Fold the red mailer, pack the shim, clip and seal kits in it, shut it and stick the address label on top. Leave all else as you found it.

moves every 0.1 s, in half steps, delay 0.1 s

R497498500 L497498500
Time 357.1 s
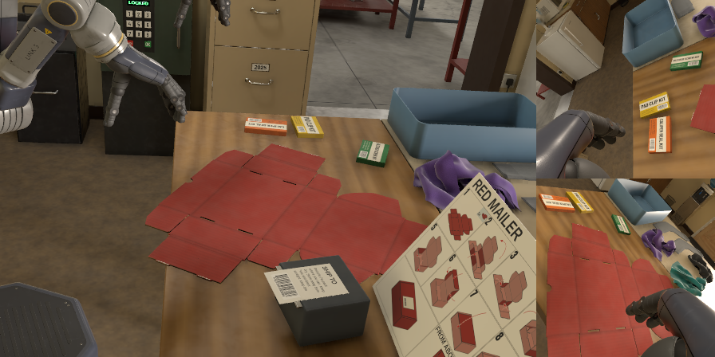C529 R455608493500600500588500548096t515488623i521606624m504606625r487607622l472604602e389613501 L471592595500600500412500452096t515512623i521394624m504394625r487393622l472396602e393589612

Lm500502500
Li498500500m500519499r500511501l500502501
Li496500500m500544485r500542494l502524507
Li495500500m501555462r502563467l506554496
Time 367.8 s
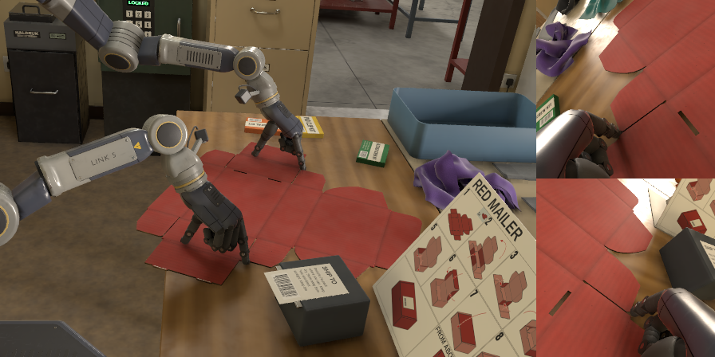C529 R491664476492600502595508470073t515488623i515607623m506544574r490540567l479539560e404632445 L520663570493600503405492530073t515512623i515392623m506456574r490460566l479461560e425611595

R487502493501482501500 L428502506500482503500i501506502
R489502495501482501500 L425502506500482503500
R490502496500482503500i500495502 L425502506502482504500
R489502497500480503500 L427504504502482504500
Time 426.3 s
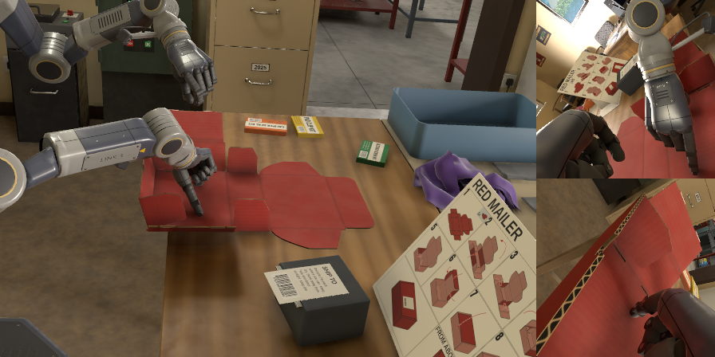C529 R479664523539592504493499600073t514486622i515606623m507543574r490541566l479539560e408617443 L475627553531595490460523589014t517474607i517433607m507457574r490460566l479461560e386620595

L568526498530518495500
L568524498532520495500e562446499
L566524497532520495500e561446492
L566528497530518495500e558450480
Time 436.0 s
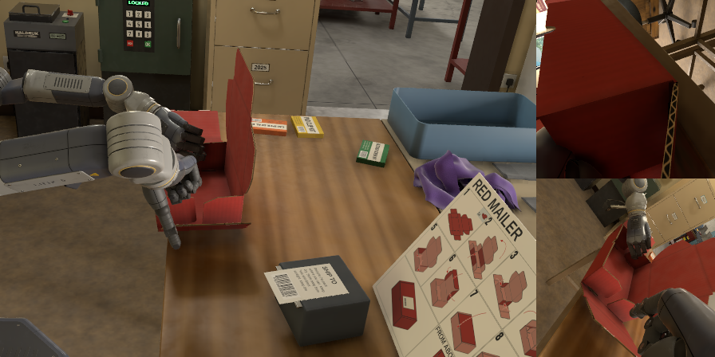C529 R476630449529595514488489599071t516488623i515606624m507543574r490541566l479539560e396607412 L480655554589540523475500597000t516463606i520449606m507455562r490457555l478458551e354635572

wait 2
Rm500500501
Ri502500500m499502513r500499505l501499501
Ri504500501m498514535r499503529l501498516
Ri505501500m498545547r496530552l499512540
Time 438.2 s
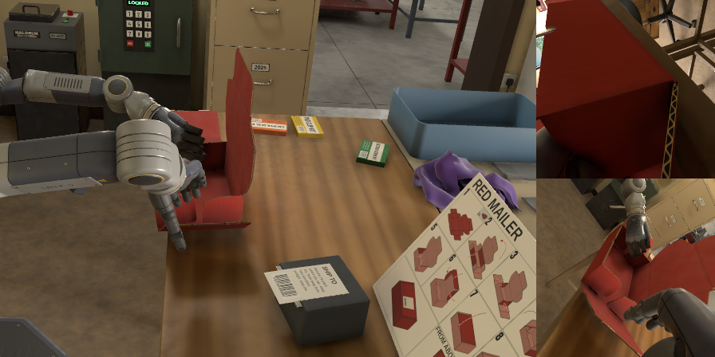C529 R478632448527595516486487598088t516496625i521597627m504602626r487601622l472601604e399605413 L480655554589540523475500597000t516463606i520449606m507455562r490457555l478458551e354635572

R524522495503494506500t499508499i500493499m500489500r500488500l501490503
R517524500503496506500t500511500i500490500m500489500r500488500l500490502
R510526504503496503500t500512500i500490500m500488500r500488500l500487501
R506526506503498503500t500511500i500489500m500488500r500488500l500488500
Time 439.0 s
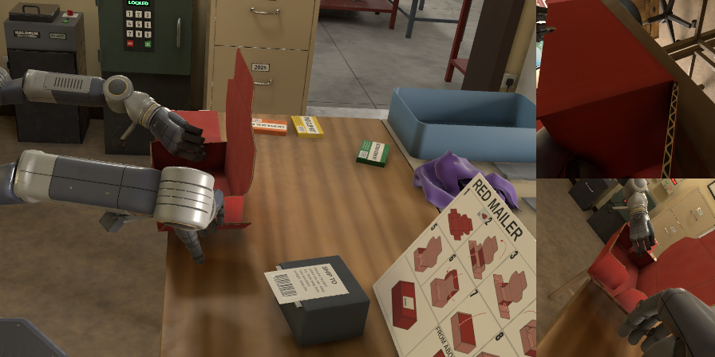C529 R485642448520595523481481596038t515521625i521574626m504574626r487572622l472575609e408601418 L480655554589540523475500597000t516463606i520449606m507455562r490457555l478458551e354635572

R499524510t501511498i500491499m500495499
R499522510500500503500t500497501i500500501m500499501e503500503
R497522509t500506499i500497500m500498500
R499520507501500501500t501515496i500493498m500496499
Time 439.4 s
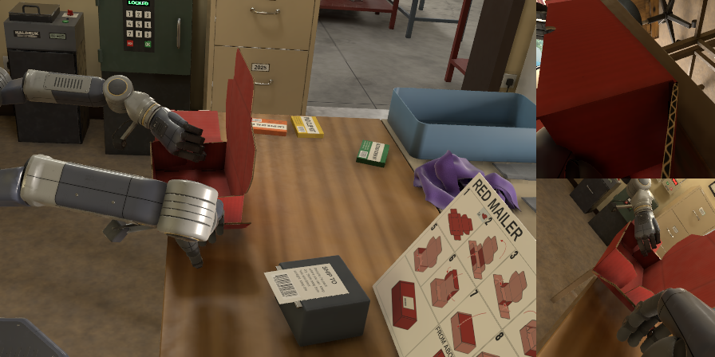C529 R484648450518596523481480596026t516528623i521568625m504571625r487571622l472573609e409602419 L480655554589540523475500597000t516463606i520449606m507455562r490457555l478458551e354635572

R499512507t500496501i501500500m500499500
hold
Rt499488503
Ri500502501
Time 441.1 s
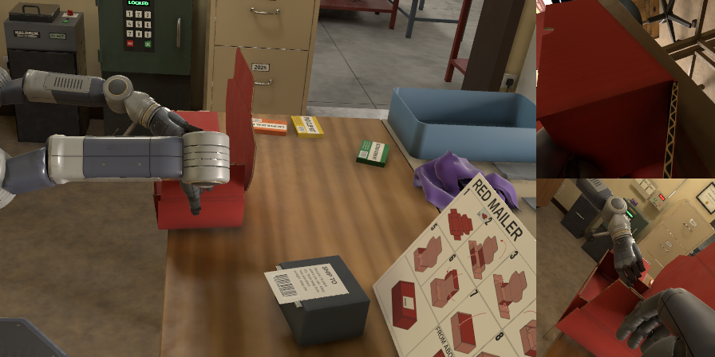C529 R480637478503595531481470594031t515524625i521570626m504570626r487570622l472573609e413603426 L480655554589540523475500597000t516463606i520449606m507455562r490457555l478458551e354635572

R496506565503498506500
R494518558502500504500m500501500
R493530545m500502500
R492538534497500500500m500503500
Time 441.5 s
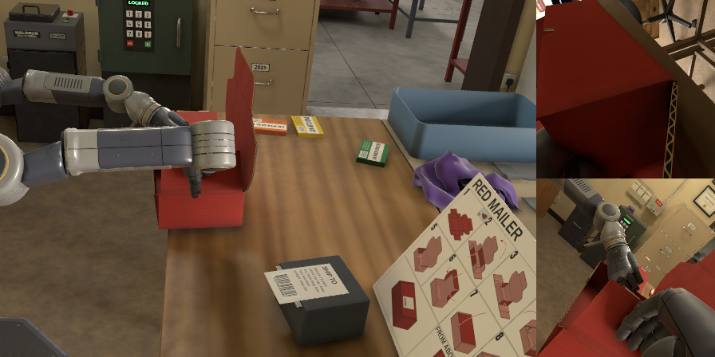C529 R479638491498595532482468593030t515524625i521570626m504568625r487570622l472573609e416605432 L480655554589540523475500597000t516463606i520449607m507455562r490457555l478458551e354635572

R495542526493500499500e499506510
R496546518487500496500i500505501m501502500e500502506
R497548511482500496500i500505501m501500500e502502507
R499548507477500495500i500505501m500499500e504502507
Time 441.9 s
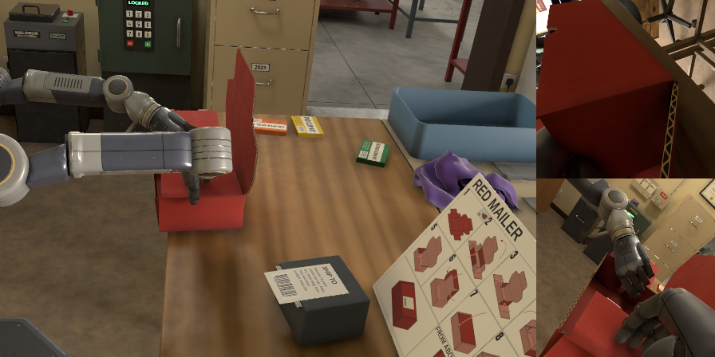C529 R478646496498596528482472594030t515524625i521567625m504571625r487570622l472573609e415606434 L480655554589540523475500597000t516463606i520449606m507455562r490457555l478458551e354635572

R497550506472500495500i500503500
R497546506470500494500
R499542504470500494500i500500499
R499538504469500495500i500499500m500498500
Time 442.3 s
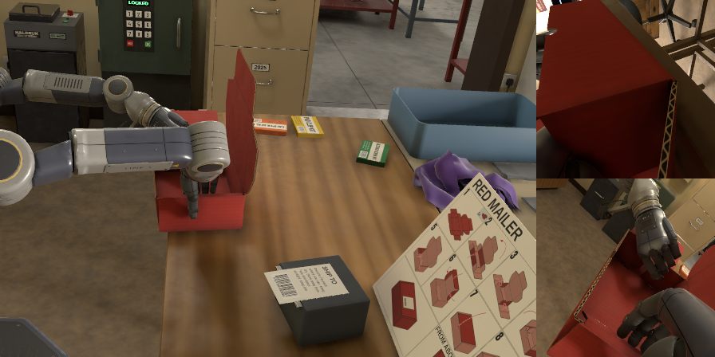C529 R477655498502599510481490598034t515523625i521573626m504571625r487570622l472573609e416606436 L480655554589540523475500597000t516463606i520449606m507455562r490457555l478458551e354635572

R499530504470500494500i500498500m500498500
R500518503480500495500i500498500
Ri500498500m500498500
hold
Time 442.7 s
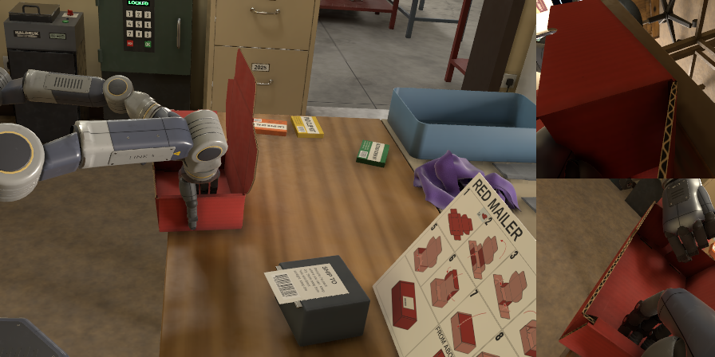C529 R477661498506599491481510598033t515523625i521571625m504570625r487570622l472573609e418605438 L480655554589540523475500597000t516463606i520449606m507455562r490457555l478458551e354635572

hold
Ri500499500
R501500499t500506500r500495500l500495500
R504502498
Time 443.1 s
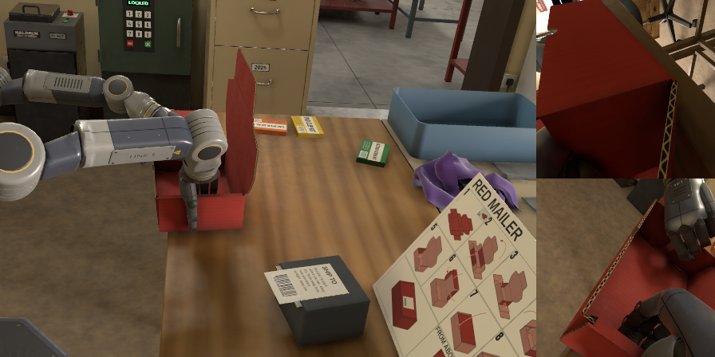C529 R477661498506599490481511598032t515523625i521571626m504570626r487570622l472573609e418605438 L480655554589540523475500597000t516463606i520449606m507455562r490457555l478458551e354635572

R506502497t500503500r500495500l500495500
R504500496t501512497i500493499m500495499r500498500l500497500
R503500494501500501500t502524491i499486496m500492497r500496499
R501500493t503532486i499482494m501489496r501494498
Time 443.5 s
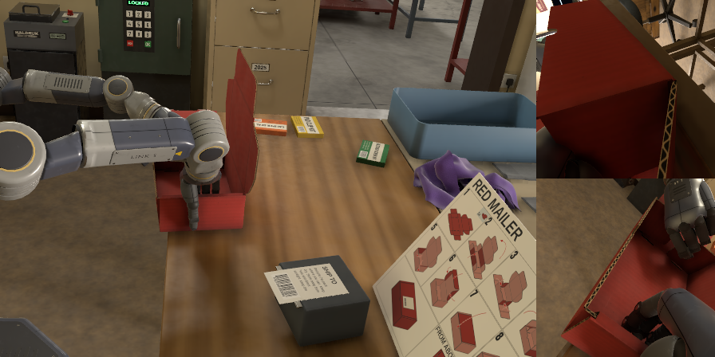C529 R478662496506599490481510598023t516530624i521568625m504568625r487567622l472567609e419605438 L480655554589540523475500597000t516463606i520449606m507455562r490457555l478458551e354635572

R500500497507500501500t503527488
R499498499511500503500t503525489i500485495m500491497r500496499l500498500
R497496503514500503500t502520491i500488496m500495499l500497500
R499496501517500502500l500497500
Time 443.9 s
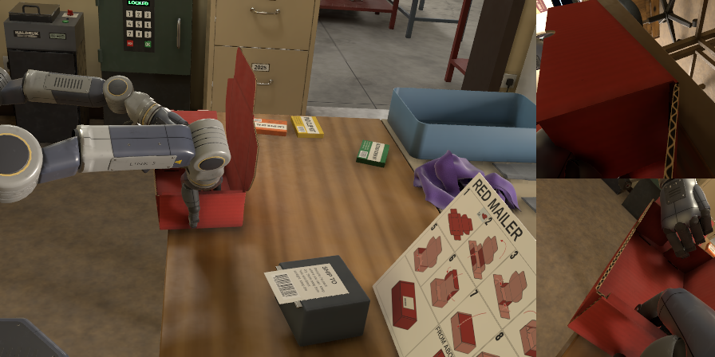C529 R479662495504600496481504598004t516541621i521560623m504561623r488561620l472565609e418605437 L480655554589539523475500597000t516463606i520449607m507455562r490457555l478458551e353635572

R499498501518500504500t502521491i499487496m500494499r500498500l500497500
R500498500518500504500i499486495m500493498l500497500
R500496500518500504500t502521491i499485495m500492497r501497499
R500496500518500504500t502522490i500484494m501491496r501496499l501497499
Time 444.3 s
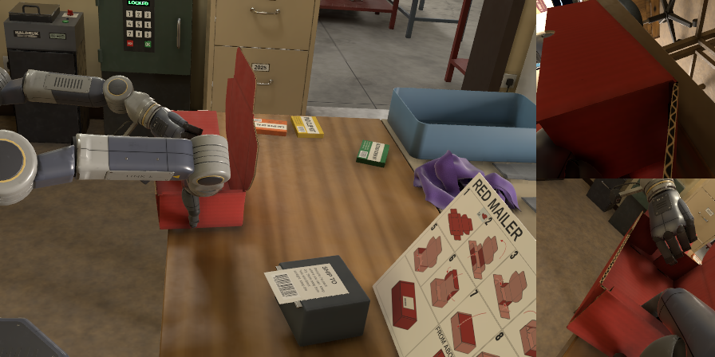C529 R479661494502600510481491598004t516541621i520559624m504560624r487562621l472562609e416607437 L480655554589539523475500597000t516463606i520449607m507455562r490457555l478458551e353635572

R500498500517500502500
R500498500516500501500
R500496500513502501500
hold
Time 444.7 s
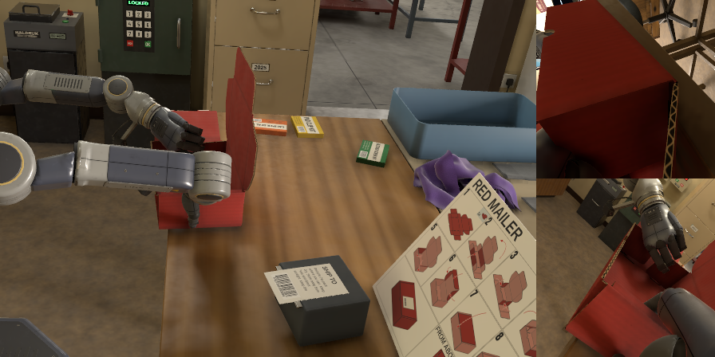C529 R478661495500598520480480596003t516540622i522558624m505559624r488560621l473562609e416608438 L480655554589539523475500597000t516463606i520449607m507455562r490457555l478458551e353635572

Rt501524489i498486494r500497499l500498500
hold
hold
R501500499510504501500t500518493i499490496m499494497l500498500
R501504499511504503500t500513495i500492497m499495497
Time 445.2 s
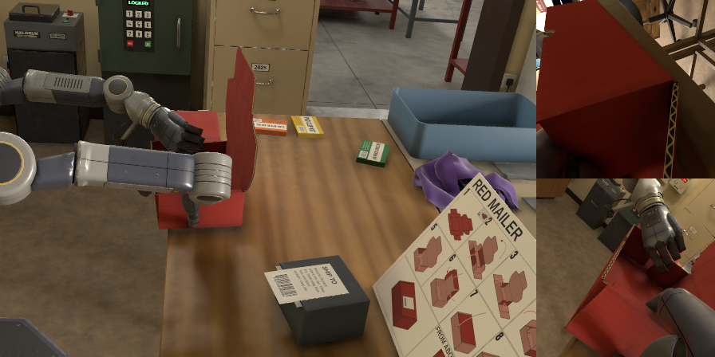C529 R478661495499598521480480596004t516540622i521558624m505559624r488560621l473563609e416608438 L480655554589539523475500597000t516463606i520449607m507455562r490457555l478458551e353635572

R501508499513504501500t499511497i500493498m500496498r500498499l500498500
R503508497513504501500t499509497i500495498
R503510497513506501500t499508498i500496499m500497499
R501514496511506503500t499508498i500497499m500498499r500499500l500498500
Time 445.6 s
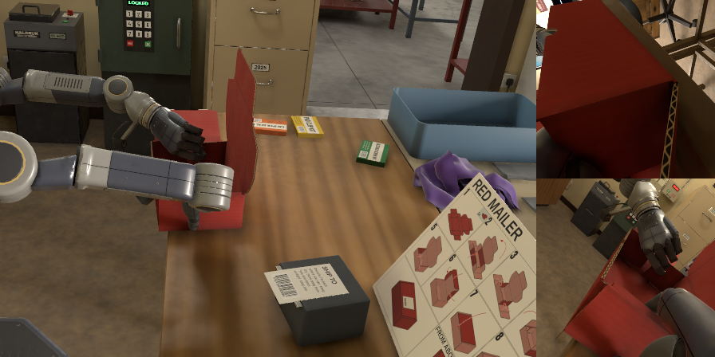C529 R478662495498596526480474594005t516538623i521558624m504558624r488559621l472564609e416608439 L480655554589539523475500597000t516463606i520449607m507455562r490457555l478458551e354635572

R503518494513506504500t498507498i500499499r500501500l500498500
R503522494513506504500m500499499
R501524493513506504500i499500500l500498500
R503528491513508504500t501511497i500498500m500501501
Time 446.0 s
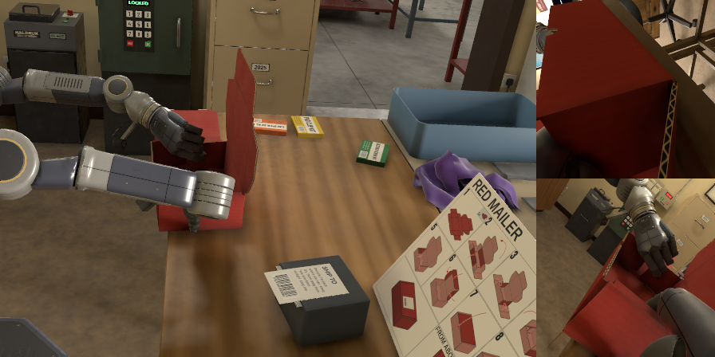C529 R479663495498595531480469593008t516535623i521558624m504558623r488560620l472567610e417608440 L480655554589539523475500597000t516463606i520449607m507455562r490457555l478458551e354635573

R500528492511508505500r500501501l500498500
R500528492i500497499
Rl500498500
Rr500499500
Rl500498500
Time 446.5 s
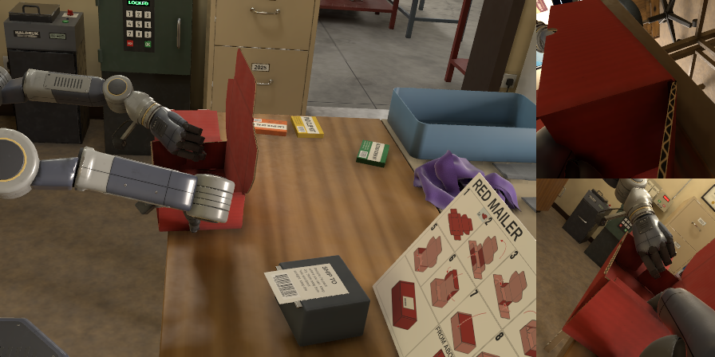C529 R479663495499594533480468592008t517536623i521558624m504559624r488561621l473571609e417608440 L480655554589539523475500597000t516463606i520449607m507455562r490457555l478458551e354635573

R498530493
R498532493r500499500l500498500
R498534493
Rt499510497l499499500
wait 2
Rr500499500l500499500
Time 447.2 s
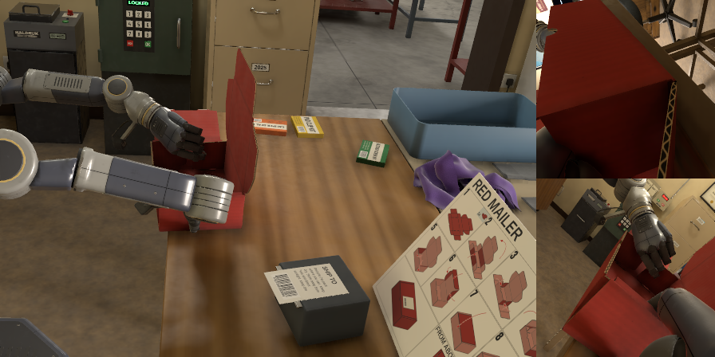C529 R479663495500594533481467593008t517536623i521559624m504559624r488560621l473574609e416608440 L480655554589539523475500597000t516463606i520449607m507455562r490457555l478458551e354635573

R498534493
R498538493
hold
R498540493
Rr500498499l499499500
hold
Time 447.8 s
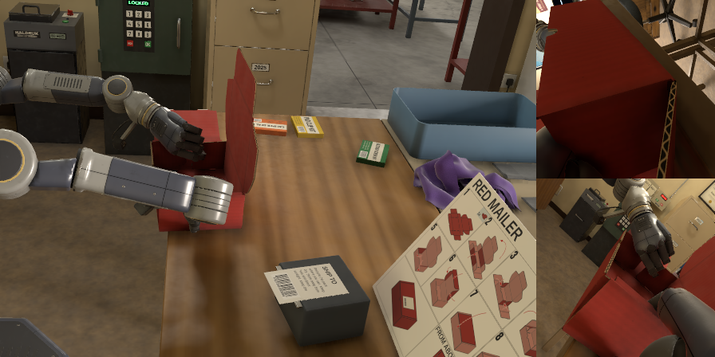C529 R479663495500594533481467593008t517536622i521560624m504559624r488560622l473576609e416608440 L480655554589539523475500597000t516463606i520449607m507455562r490457555l478458551e354635573

hold
R498534493t500517494i499491497m500497498
R498532493t502528488i499485495m500494497r500496499l500497501
R498528493t502529486i499485494
Ri500487495
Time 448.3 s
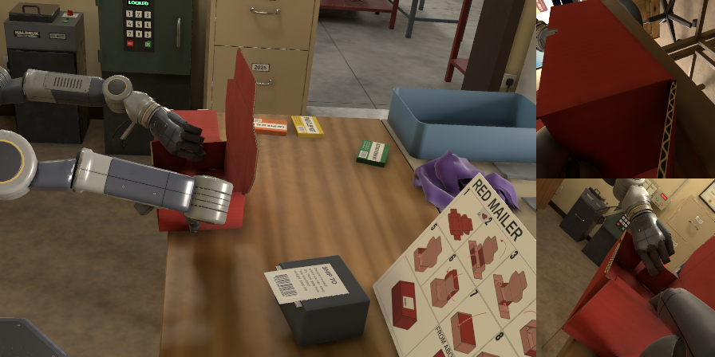C529 R479663495500594533481467593005t517537622i520557623m504557623r488558621l473576609e416609440 L480655554589539523475500597000t516463606i520449607m507455562r490457555l478458551e354635573

Rt502530486r500496499
hold
R498530493
R498532493
R498536493
R498538493
hold
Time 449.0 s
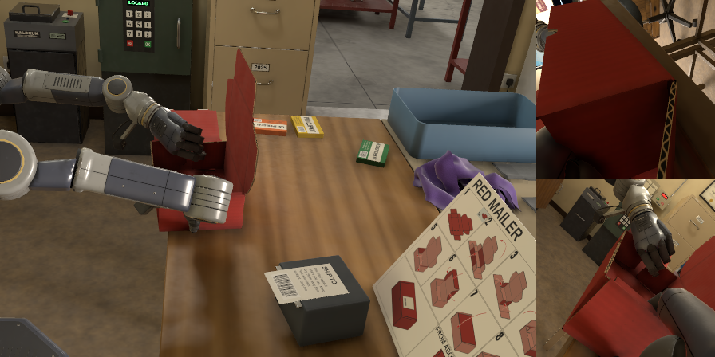C529 R479663495500594533481468593005t517537622i521556623m504557623r487558621l473576609e416609440 L480655554589539523475500597000t516463606i520449607m507455562r490457555l478458551e354635573

hold
R497520494502502507500e500500497
R497504497493504507500e494500486
R496496502486504503500
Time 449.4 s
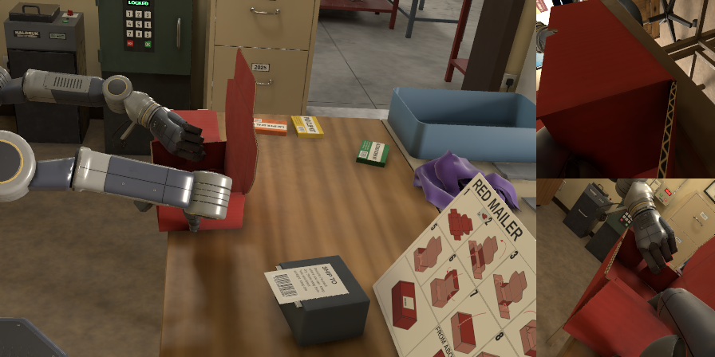C529 R479663495500596529481472594004t517538622i521557623m504558624r487559622l473576609e416608439 L480655554589539523475500597000t516463606i520449607m507455562r490457555l478458551e354635573

R496490504479502499500t502528487i499487495m501494497r501494498l500499500
R496490507474502498500t502527487
R497494509472502498500m500493497l500499500
R497498509472500498500
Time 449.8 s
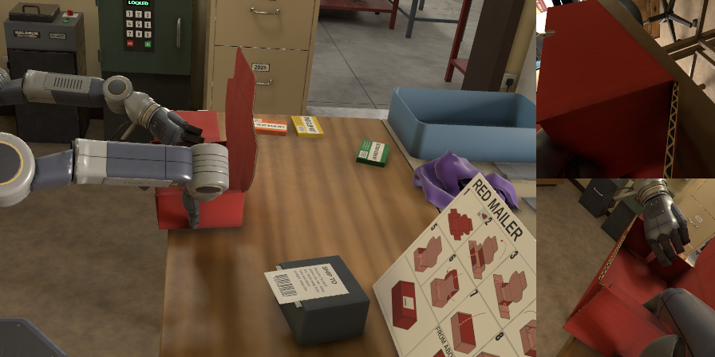C529 R479661495502599511482489598004t517539623i521557624m505558624r487559622l472574609e416608437 L480655554589539523475500597000t516463606i520449607m507455562r490457555l478458551e353635572

R499502507476500496500
R499502501496502499500
R500500497517502502500
R500498494526500505500t503529485m501495498r500496499l500499500
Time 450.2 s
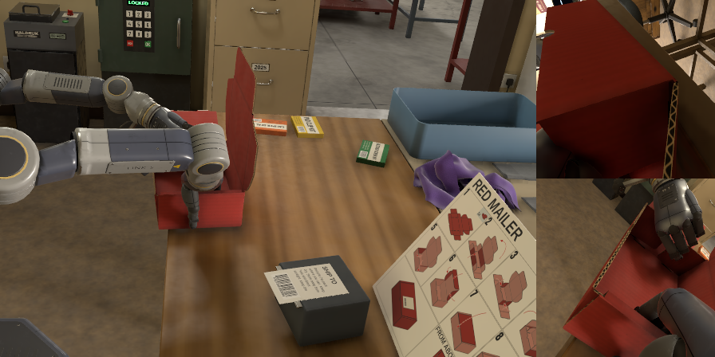C529 R479661495504600502483499598004t517538623i521556624m504557623r488558621l472573610e417606437 L480655554589539523475500597000t516463606i520449607m507455562r490457555l478458551e353635572

R500498494526500505500
R500498497516500504500
hold
hold
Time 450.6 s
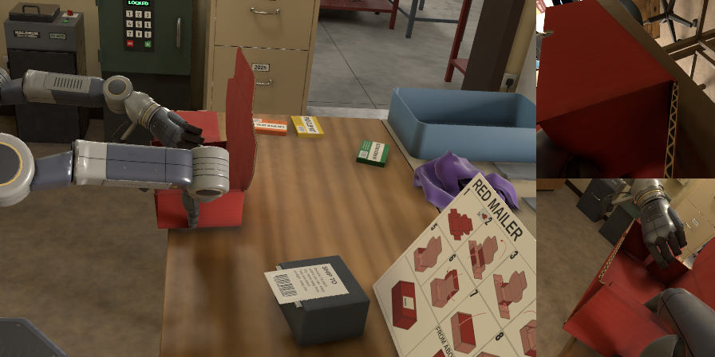C529 R479661495501599517482484597004t517539623i522557624m505558624r487559622l472573610e415608437 L480655554589539523475500597000t516463606i520449607m507455562r490457555l478458551e353635572

R500502500511500503500
R500506497521500504500
R498506496526500505500t502527486i499486494r501494498l500498500
R501504496527500506500
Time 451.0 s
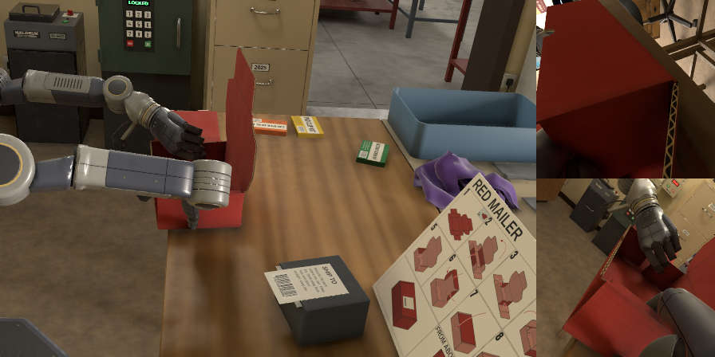C529 R478662495499597526482474595004t517539623i522557624m505558624r487559622l472573610e415609438 L480655554589539523475500597000t516463606i520449606m507455562r490457555l478458551e353635572

R503504494526502505500
R504506493524504504500t503530485i498488495m500497498r500497499
R503512491i498490496m500498499r500499500
R501518490
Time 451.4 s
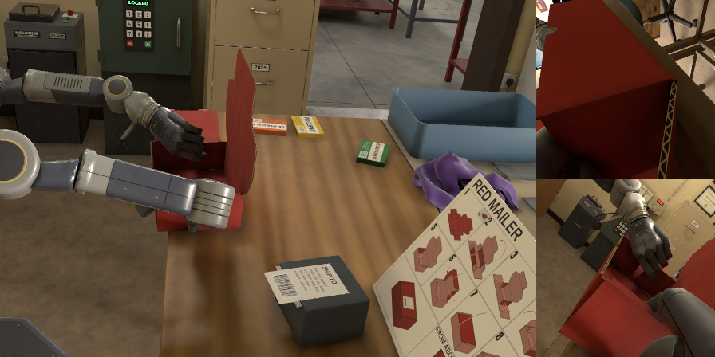C529 R478662495497593536482464591006t518534623i521555623m505555623r487556622l472573609e417608440 L480655554589539523475500597000t516463606i520449606m507455562r490457555l478458551e354635572

R501522490514502505500t502532485m500497499r500499499
R501524490
R501526490
Ri500489496r501497499
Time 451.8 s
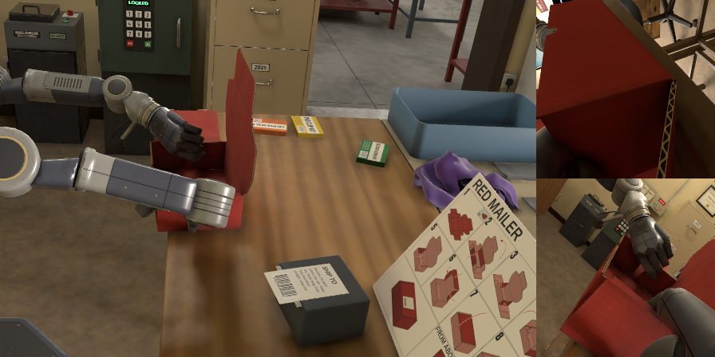C529 R479663495498593536481465592006t518535623i521556623m505556623r487557621l472573609e417608441 L480655554589539523475500597000t516463606i520449607m507455562r490457555l478458551e354635573

hold
hold
R497526489t500527489i499491497m500498499l500498500
R494528489t500524491i499493498m500499499
R491530489t499521493i499494499m500500499r500498499
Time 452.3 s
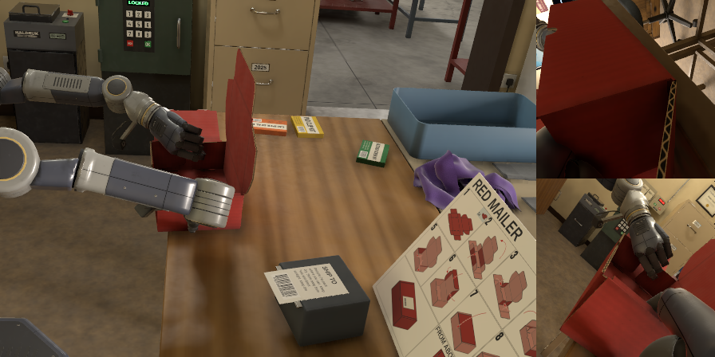C529 R479663495498593536481465592006t518535623i521556623m505556623r488556622l472574609e417608441 L480655554589539523475500597000t516463606i520449607m507455562r490457555l478458551e354635573

R490532487t499519493i499495499
R488536486t499518494m499500500l500498500
R487538488t499517494i500494498
R488538489t499516495l501498500
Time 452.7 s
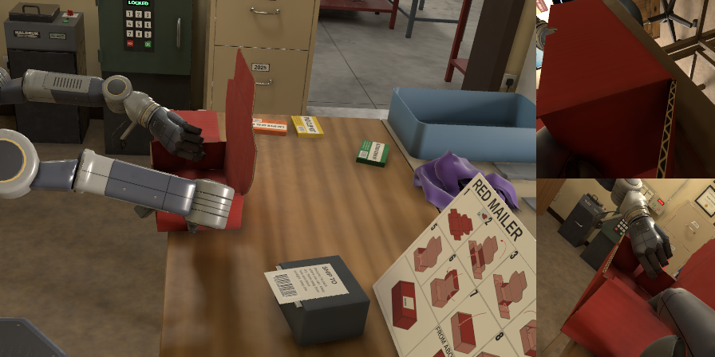C529 R478663495498593536481464591008t517535623i521559624m504557623r488557622l472575609e417608440 L480655554589539523475500597000t516463606i520449607m507455562r490457555l478458551e354635572

Ri500494499
R488538489m501500500r500498499l501498500
Rt500515496
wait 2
R491526492503502503500t501524491i499488496m500497499r500497499e493506493
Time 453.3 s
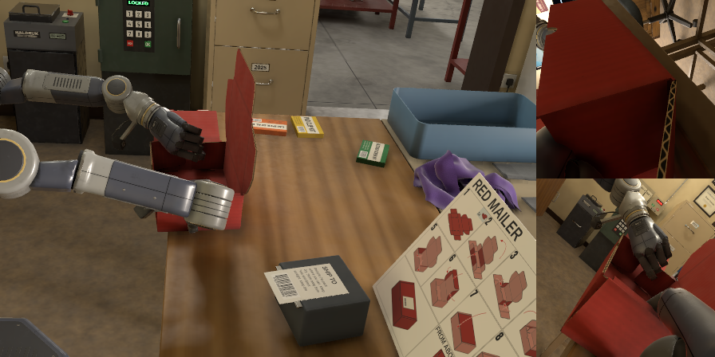C529 R478663495498593536482464591009t517535623i521561624m505558624r487558622l472575609e417608440 L480655554589539523475500597000t516463606i520449607m507455562r490457555l478458551e354635572

R493512496490502502500t502530487i499484494m500495498r501496498
R494504500484500502500t502530487
R493498504480500500500r501495498l500497500 L504514496501504493500
R492496509475504501500i500486495m500494497 L504514498501506493500
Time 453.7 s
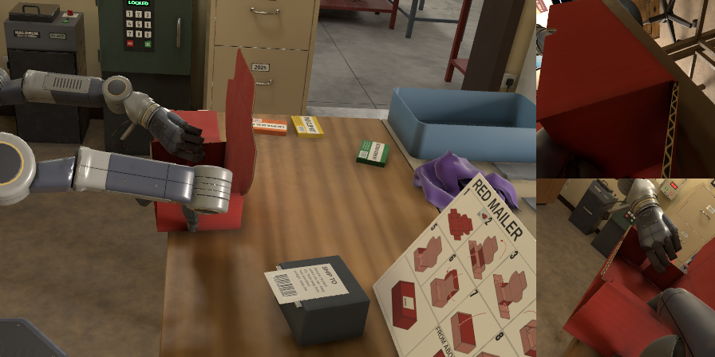C529 R478663494498597524482477595004t517539623i520558624m504558624r488559622l472574609e416608438 L480655553589539523475500597000t516463606i520449606m507455562r490457555l478458551e353635572

R493494510472506501500 L506514500
R495496511470506502500l501498500 L507514498503506494500
R496498510473506505500 L510514498501508496500
R496498504492506512500 L510514498501510496500
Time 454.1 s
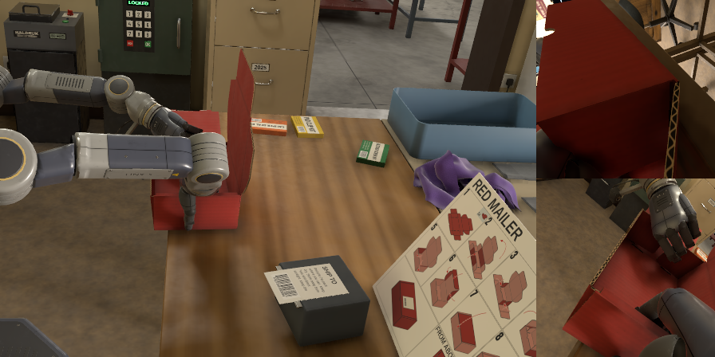C529 R477662495498600502485498599004t517538623i522556624m504557623r488557621l472571609e417607437 L481654553590539520479500598000t516463606i520449606m507455562r490457555l478458551e354635573

R496496499513506518500t503529485r500497499l500498500 L508514497501508496500
R498498496522504521500 L507514498501506496500
R500498494520502522500 L507514498501506496500
R501502496517502522500t503531485i498485494m500493499l500498500 L507514498501506496500
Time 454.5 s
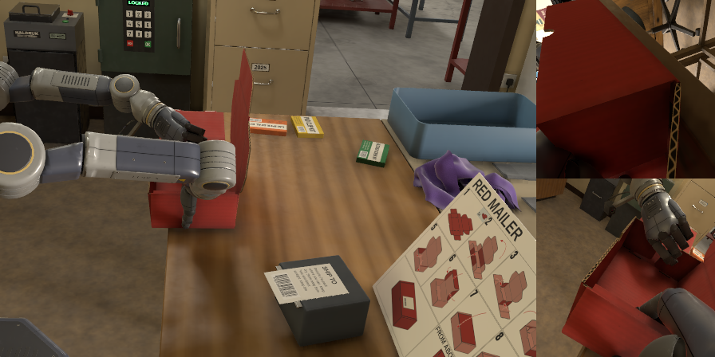C529 R476661495485598510489488599004t517538623i522557624m504557623r487557621l472569609e419605439 L482654553591538516483500599000t516463606i520449606m507455562r490457555l478458551e357634576

R501506499512500520500
R500508500507500513500
R500510500
R499514499
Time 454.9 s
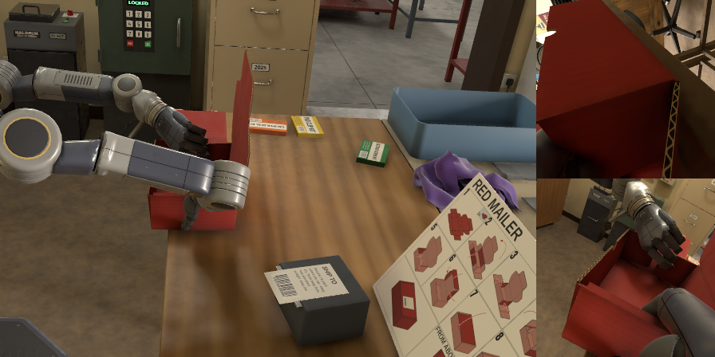C529 R475662495475595518490479597004t516538624i519557625m504556624r487557621l473568609e423602445 L483654553591538514485500599000t516463606i520449606m507455562r490457555l478458551e358634577

R497518500
R496520499
R496524499t504531484i501484493m501494497r500499500l500499500
hold
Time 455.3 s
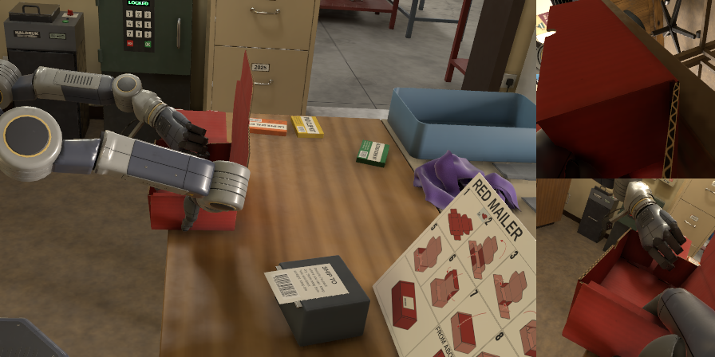C529 R475663495476596518489479597003t517538624i520557625m504556624r487557621l472568609e423602445 L483654553591538514485500599000t516463606i520449606m507455562r490457555l478458551e358634577

R496524499499504507500t503531484i500486493r501497499
R493522499
hold
L501514499
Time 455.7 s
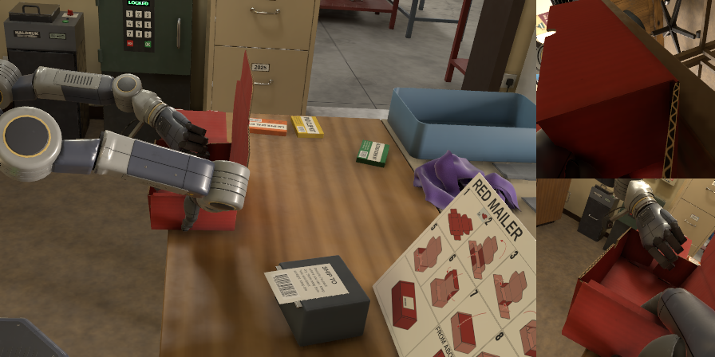C529 R476663495477596518489479597003t518538623i522557624m504557624r488557621l473568609e423602445 L483654553591538514485500599000t516463606i520449606m507455562r490457555l478458551e358634578

R493524499
R493526499
R490530499502504510500
R489534497503504511500
R489536497503504511500
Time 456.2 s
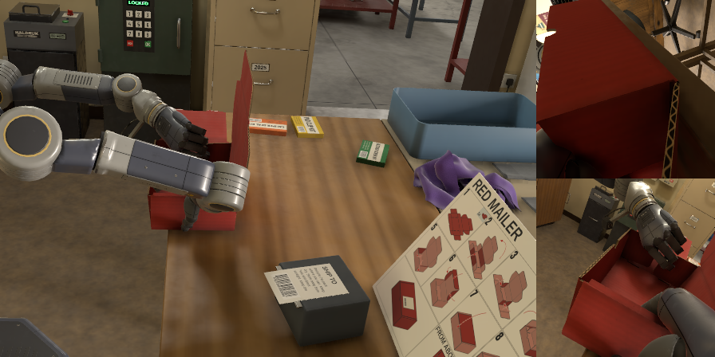C529 R476663495477596519488478597003t518538623i522557624m504556624r488556621l472568609e423602446 L483654553591538514485500599000t516463606i520449607m507455562r490457555l478458551e358634578

R486538497503504511500
R486540497
R486542497502506513500
hold
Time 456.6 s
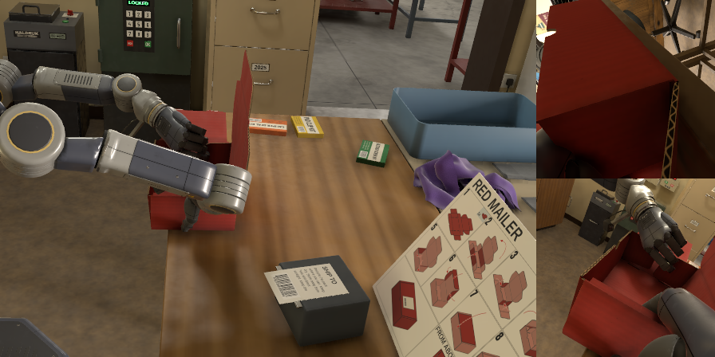C529 R476663495477595520487477596003t518538623i522557624m504556623r488556620l472568609e424601447 L483654553591538514485500599000t516463606i520449607m507455562r490457555l478458551e358634578

hold
Rt501527487i499487495m500495498r500499500
Rt500522491i499490497m500497499
Rt500518493i499492497m500498499r499500500
Rt499515495i499494498m500499500r500501501
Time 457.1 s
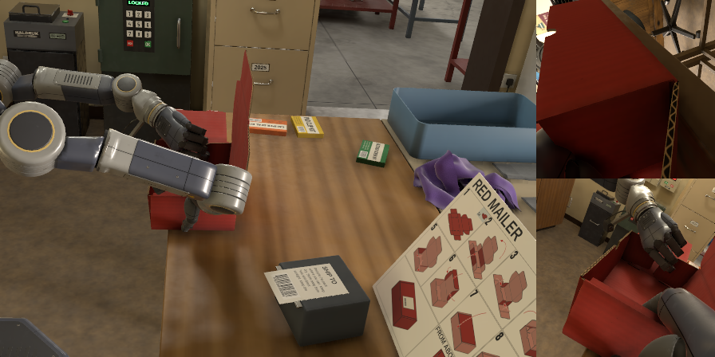C529 R476663495477595520487477596004t518538623i522557624m504556623r488556620l472568609e424601447 L483654553591538514485500599000t516463606i520449607m507455562r490457555l478458551e358634578

Rt499513495i499495498
Rt499512496i499496498
Rt499511497i500497499m500500501
Rt499510497i500497499
hold
Rt498509497
Rm500501501r499502501 L504504501500500500500
hold
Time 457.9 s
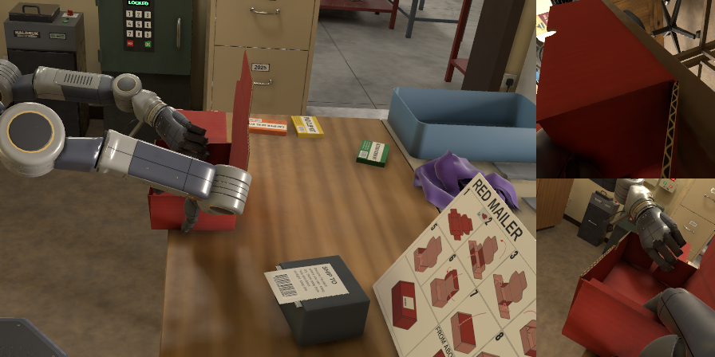C529 R476663495477595520487476596005t518537623i521557624m504556623r488555620l472568609e424601447 L483654553591538514485500599000t516463606i520449607m507455562r490457555l478458551e358634578

L504504498
hold
hold
L503502500500500500500
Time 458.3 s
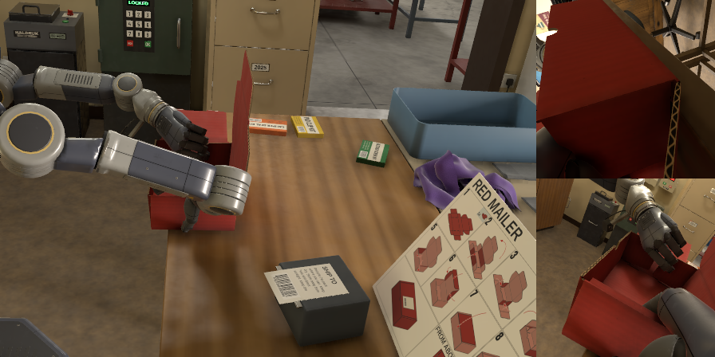C529 R476663495477595521487476596005t518537623i521557624m504556623r488556620l472568609e424601447 L483654553591539514485500599000t516463606i520449607m507455562r490457555l478458551e358634578

hold
hold
hold
R490518499494506506500t499507499i500498500 Lt503486492i502512492
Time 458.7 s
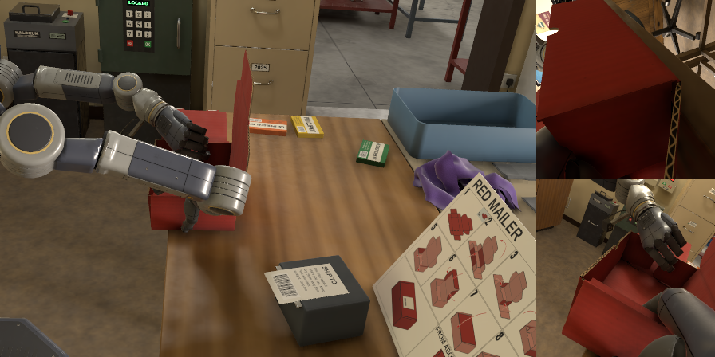C529 R476663495477595521487476596005t518537623i521557624m504556623r488556620l472568609e424601447 L483654553591540514485500599000t516463606i520449607m507455562r490457555l478458551e358634578

R493496504490508499500t500502499i500499500m500500501r500501500 Lt501495498i501504498
R493492507491508495500t500499500i500501500m500500499l500501500 Lt500501500i500499500
R493492510493506490500t500498500i500502500m500501499r500501499l500503500 Lt500502500i500498500
R493492510491504486500t500497500i500504500m500503499r500503500l500505500 L496486499501502493500t500504500i499496500
